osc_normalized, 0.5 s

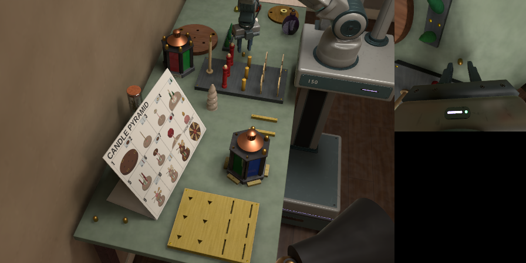R -110 -358 41, 0 1 -100, -50 87 1, 35. Base. Camera 1329 -210 1145, -63 -16 -76, -24 97 0

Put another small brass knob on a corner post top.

[0.004, -0.002, -0.133, 0.000, 0.000, 0.000, 0.36, 0.000, 0.000, 0.000]
